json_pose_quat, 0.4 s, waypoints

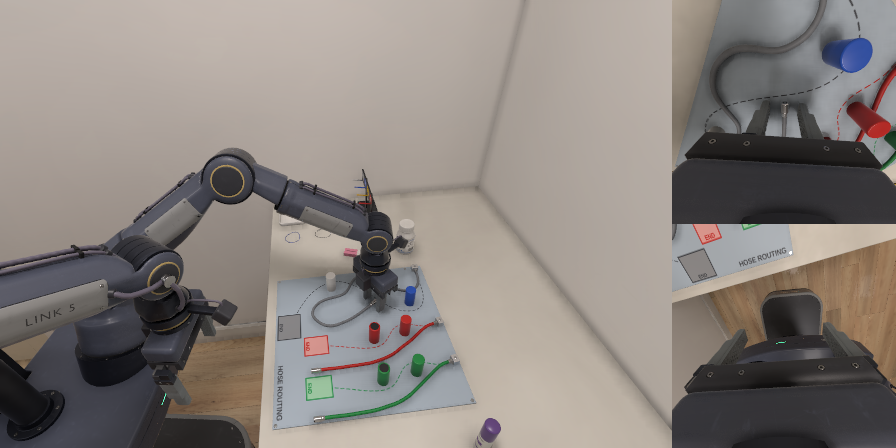R 307 39 182, 0 0 -100, 0 -100 0, 110. L 614 309 14, 0 0 -100, 61 -79 0, 40. Camera 576 -258 713, -7 78 -62, 100 5 -4
{"right": {"position": [0.307, 0.039, 0.182], "rotation": [0.001, 1.000, 0.000, -0.001], "gripper": 0.110}, "left": {"position": [0.614, 0.309, 0.014], "rotation": [0.001, 0.947, 0.321, 0.002], "gripper": 0.040}}

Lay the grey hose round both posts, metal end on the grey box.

{"right": {"position": [0.306, 0.039, 0.182]}, "left": {"gripper": 0.000}}
